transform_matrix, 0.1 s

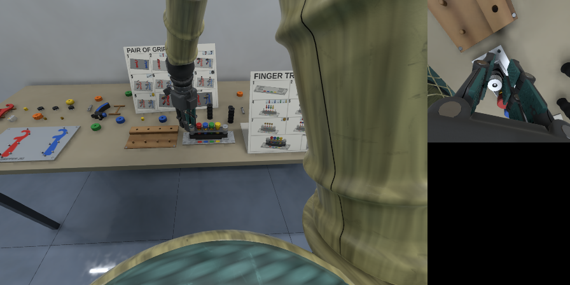R 665 -79 76, 1 1 -100, 50 -87 0, 23. Base. Head -17 46. Camera 127 -24 511, 66 -20 -72, -29 -96 0
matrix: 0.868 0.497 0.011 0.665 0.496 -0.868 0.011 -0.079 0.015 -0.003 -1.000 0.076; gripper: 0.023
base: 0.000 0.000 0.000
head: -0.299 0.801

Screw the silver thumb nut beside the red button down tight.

matrix: 0.908 0.419 0.012 0.666 0.419 -0.908 0.010 -0.080 0.015 -0.004 -1.000 0.077; gripper: 0.013
